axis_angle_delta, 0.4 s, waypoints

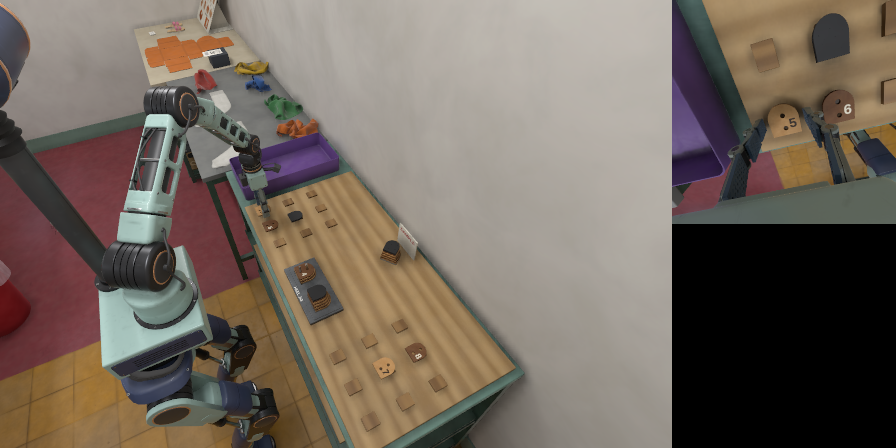R 375 415 41, 0 -1 -100, 0 -100 1, 67. Base. Camera 216 -612 995, 28 62 -73, 90 -44 -3

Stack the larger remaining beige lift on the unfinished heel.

position: -0.1 0.0 0.0; rotation: 0.00 0.00 -1.00 0.5; gripper: 4.9
